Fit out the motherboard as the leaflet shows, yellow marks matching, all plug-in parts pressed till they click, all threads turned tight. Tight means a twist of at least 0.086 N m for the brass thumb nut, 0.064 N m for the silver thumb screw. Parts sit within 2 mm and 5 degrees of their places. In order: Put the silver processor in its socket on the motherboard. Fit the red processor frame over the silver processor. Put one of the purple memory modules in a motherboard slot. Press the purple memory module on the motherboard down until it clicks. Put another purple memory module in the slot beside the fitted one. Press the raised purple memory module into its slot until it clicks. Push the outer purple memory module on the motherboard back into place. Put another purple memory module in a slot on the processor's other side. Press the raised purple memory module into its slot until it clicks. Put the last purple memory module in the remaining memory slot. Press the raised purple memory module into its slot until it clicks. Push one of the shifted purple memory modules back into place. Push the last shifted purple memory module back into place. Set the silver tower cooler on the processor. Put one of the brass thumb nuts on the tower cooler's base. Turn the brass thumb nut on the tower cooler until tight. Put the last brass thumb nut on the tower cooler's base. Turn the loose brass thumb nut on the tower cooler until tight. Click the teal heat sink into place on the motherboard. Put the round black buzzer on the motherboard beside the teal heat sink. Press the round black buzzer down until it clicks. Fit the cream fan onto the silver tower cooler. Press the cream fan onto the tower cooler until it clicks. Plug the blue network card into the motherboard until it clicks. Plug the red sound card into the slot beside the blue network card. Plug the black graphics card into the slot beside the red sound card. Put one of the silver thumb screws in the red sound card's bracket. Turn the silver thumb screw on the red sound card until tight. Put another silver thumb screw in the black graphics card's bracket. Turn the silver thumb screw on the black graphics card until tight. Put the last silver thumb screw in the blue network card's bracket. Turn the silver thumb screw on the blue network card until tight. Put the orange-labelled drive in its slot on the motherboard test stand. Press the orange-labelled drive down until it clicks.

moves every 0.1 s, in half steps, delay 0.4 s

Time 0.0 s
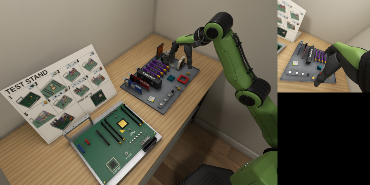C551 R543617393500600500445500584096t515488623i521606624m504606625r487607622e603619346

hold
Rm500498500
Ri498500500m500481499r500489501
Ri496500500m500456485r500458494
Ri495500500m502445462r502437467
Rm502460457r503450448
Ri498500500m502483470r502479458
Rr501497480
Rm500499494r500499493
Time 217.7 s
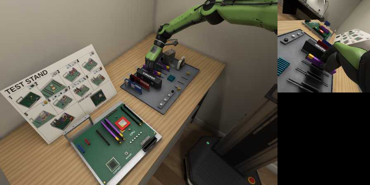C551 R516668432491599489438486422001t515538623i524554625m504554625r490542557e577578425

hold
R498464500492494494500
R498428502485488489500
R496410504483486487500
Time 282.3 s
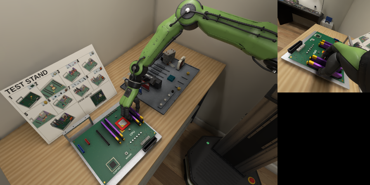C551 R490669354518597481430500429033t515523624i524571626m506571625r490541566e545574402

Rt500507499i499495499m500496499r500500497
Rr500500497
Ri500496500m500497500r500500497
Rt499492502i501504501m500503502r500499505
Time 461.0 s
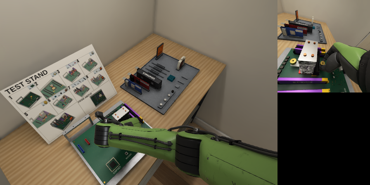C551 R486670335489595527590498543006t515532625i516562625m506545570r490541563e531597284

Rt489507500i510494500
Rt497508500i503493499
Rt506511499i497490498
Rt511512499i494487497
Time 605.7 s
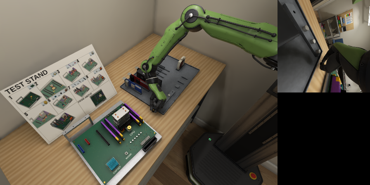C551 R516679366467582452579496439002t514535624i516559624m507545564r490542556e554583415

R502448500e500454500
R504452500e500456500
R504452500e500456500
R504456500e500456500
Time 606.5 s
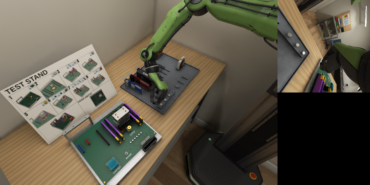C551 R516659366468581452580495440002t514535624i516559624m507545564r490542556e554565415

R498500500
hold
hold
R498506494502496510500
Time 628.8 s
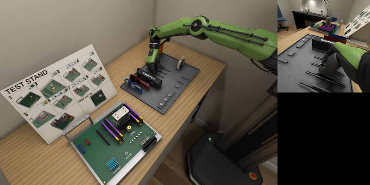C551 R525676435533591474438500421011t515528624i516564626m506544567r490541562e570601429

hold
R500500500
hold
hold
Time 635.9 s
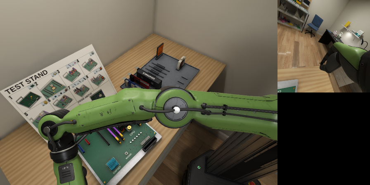C551 R458635264504598482526482405001t515535624i516558626m507545563r490543556e517582306

B535500495
B524500496
B512500498
B503500497
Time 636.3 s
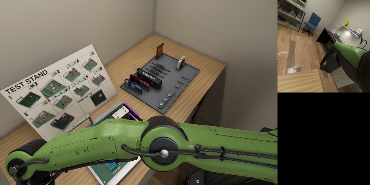C551 R450635244504598483524482405002t515535624i516558626m507545563r490543556e509582285

B499500489
B499500478
R498500502 B500500466
R498500502 B500500456
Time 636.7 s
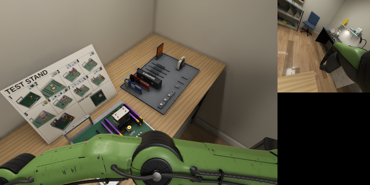C551 R447635238504598483523482404002t515535624i516558626m507545563r490543556e506582276

R500500504 B500500447
B500500440
R502500504500502500500 B500500432
B500500426
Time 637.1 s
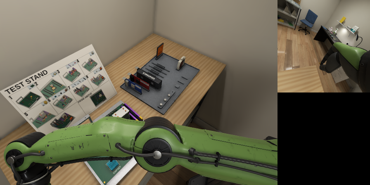C551 R445635252502598482516482403002t515535624i516558626m507545563r490543556e507582283

B500500422
B500500420
B500500419
B500500419
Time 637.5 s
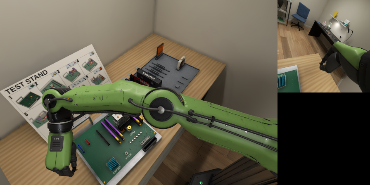C551 R446635289499598482497482402002t515535624i516558626m507545563r490543556e512582306

R500498500 B500500421
B500500424
B500500429
B500500436
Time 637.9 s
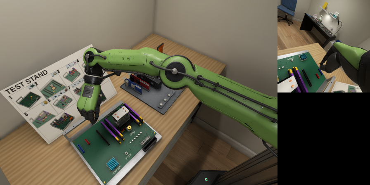C551 R457635333495598482474482405002t515535624i516558626m507545563r490543556e525582334

R500498496 B500500444
B500500452
R498500496 B500500461
B500500472
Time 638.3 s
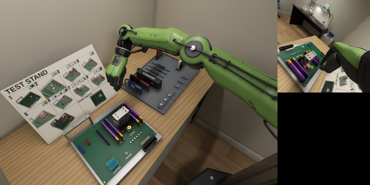C551 R476635370491598484453482413002t515535624i516558626m507545563r490543556e543582357

B500500483
R498498496
hold
hold
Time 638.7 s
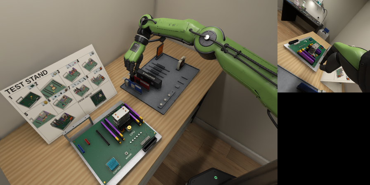C551 R492635390489598485442482420002t515535624i516558626m507545563r490543556e558582369

R500500498
hold
hold
R494500496500498502500
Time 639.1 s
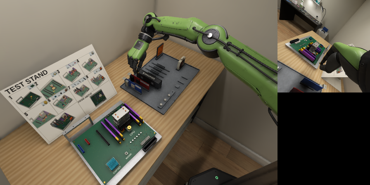C551 R494635393489598486441482422002t515535624i516558626m507545563r490543556e561582372

R469502474503492512500
R442502451507486524500
R433500435509482530500
R435500427509482530500
R442500423509482530500
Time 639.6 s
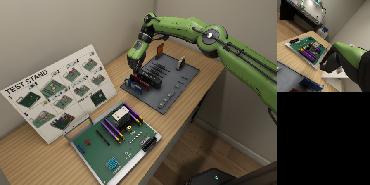C551 R493635392489598486441482421002t515535624i516558626m507545563r490543556e561582371

R448500419508482532500
R454500414508482532500
R460500408508482532500
R471500402508482532500
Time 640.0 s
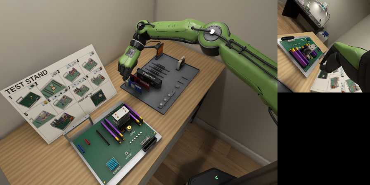C551 R480635380472595489455476414002t515535624i516558626m507545563r490543556e560579371

R479500399506480532500
R489502395506482532500
R497506396504482532500
R507504396505482530500
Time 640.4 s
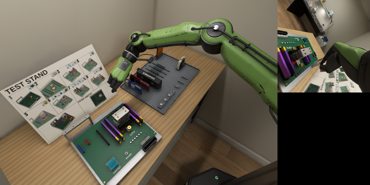C551 R470635364455589490470474408002t515535624i516558626m507545563r490543556e561577371

R517510397505484530500
R527512397505486530500t500513496
R537518402505486530500
R542528410505488530500
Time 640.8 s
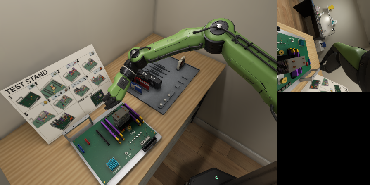C551 R466635340435575487491475404002t515535624i516558626m507545563r490543556e564578373

R548540420505492528500
R549558442507498524500
R548574468509504518500
R542586498510510510500
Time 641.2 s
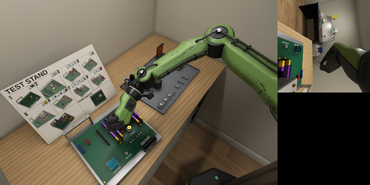C551 R470637318422560482507479402002t515535624i516558626m507545563r490543556e567585375

R533586518510512504500
R519556517
R508520506
R500502500502500500500
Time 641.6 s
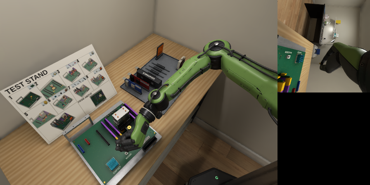C551 R479647306414547482512485402002t514535624i516558626m507545563r490543556e573602377

Rt502513496
hold
hold
R500510498e498510500
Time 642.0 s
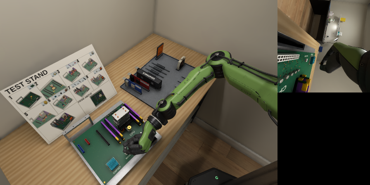C551 R484661309411545490506490401002t514535624i516558626m507545563r490543556e579612377

R500526498e498526500
R498540500e500542500
R498544500e500544500
R500538500e500540500
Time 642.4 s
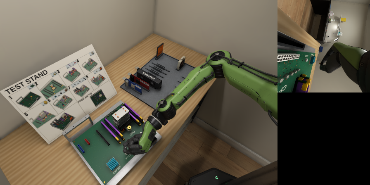C551 R484661309411545491506491401002t515534624i516558626m507545563r490543556e579611377

R500522498e500524500
hold
hold
hold
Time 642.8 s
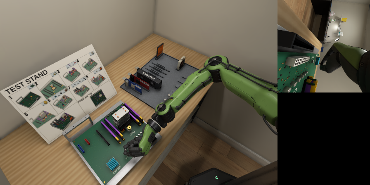C551 R484668309411545491506491401002t515534624i516558626m507545563r490543556e579619377

hold
R502504500
R502506500500502500500
R502506500500506500500
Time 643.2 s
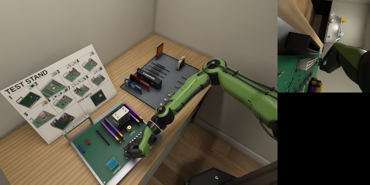C551 R484671309411545490506491401002t515534624i516558626m507545563r490543556e579622377

R502506498500510500500
hold
hold
hold
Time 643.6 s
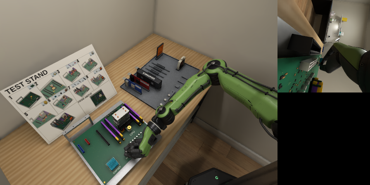C551 R485672309411545491505491401002t515534624i516558626m507545563r490543556e579623377

hold
hold
R498500500
hold
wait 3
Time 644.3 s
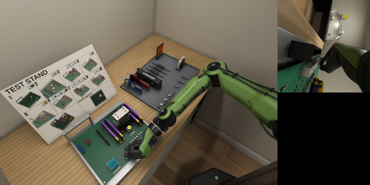C551 R485673309411545495501491400002t515534624i516558626m507545563r490543556e581625376

R500504500
R500510500
R500510500
hold
hold
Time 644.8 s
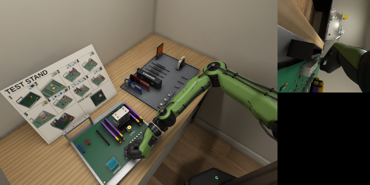C551 R484672309411545495501491400002t515534624i516558626m507545563r490543556e580625376

R500500500t502510497i502489496
Rt501503499i501496499
Rt500499500i500501500
Rt500498500i500502500
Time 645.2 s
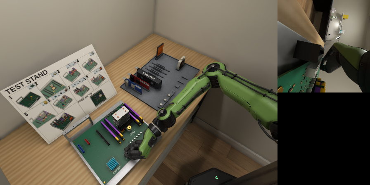C551 R484674309411545495501491400002t515535624i516558626m507545563r490543556e580626376

Rt500497500i500503500
Rt500496500i499504500
Rt500496500i499505500m500500502r500498504
Rm500499507r500499505
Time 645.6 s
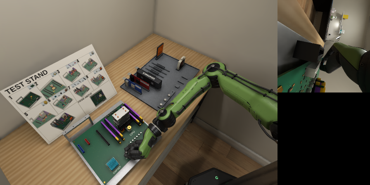C551 R484674309411545495501491400004t515533624i516559626m507545563r490543556e580626376

Rm500499505r500499505
Rr500499505
Rm499499504r500499505
R500494500502500496500
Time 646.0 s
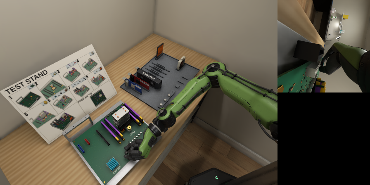C551 R484674309411545495501491400010t515529624i515564626m507545564r490542558e580626376

R500488498504502494500
R496478498505508488500m500500502
R494472498501514482500m500501502
R492476504493514476500r500499500
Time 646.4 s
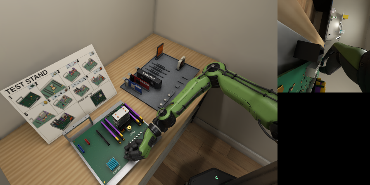C551 R484674309411545495501491400011t515528624i515566626m506543571r490541565e580626376

R494486508485510471500
R494494510483508469500
R496496508485508469500
R496496508488508467500
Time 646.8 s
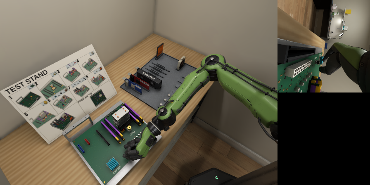C551 R484670309416554501494493400011t515528624i515566626m506543573r490541566e575616377

R496496506490508467500
R498496506492508466500
R498498504492508464500
R498496502494510464500
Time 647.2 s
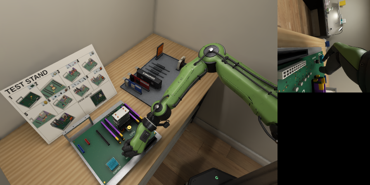C551 R483669311430572499484484402011t515528624i515566626m506543574r490540566e568603376

R498496500496510466500
R498494498498510466500
R498494496498512464500
R496492494500514464500
